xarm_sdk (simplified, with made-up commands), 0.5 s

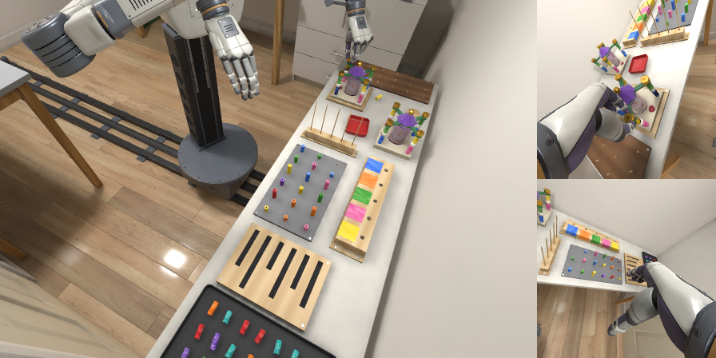R 504 -149 1088, 0 0 -100, 100 0 0, 96, tips 15 -12 123, 21 106 124, 4 106 125, -13 107 122, -28 104 102. L 429 384 917, -1 -1 -100, -96 28 1, 7, tips 15 -31 124, 16 -61 125, 7 -45 63, -10 -43 56, -22 -42 50. Base. Camera 1014 -471 1517, -44 38 -81, 61 79 4
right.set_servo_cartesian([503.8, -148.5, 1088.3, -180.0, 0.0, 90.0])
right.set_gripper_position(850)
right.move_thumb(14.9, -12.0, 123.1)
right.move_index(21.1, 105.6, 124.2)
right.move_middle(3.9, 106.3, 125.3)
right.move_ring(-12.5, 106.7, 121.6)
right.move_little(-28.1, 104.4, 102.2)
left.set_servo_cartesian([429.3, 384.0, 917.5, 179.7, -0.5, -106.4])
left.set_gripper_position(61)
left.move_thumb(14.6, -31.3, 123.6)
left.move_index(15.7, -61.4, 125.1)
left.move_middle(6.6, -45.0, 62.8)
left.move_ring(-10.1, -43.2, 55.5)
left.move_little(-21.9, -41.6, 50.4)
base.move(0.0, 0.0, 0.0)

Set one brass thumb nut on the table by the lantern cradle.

right.set_servo_cartesian([503.8, -148.8, 1088.2, -180.0, 0.0, 90.0])
left.set_servo_cartesian([429.1, 383.6, 917.5, 179.5, -0.1, -55.7])
left.set_gripper_position(0)
left.move_thumb(17.3, -46.3, 118.8)
left.move_index(18.4, -44.5, 119.1)
left.move_middle(6.6, -45.1, 62.8)
left.move_ring(-10.3, -43.5, 55.3)
left.move_little(-21.2, -40.8, 51.0)
base.move(-0.3, -0.1, 0.0)
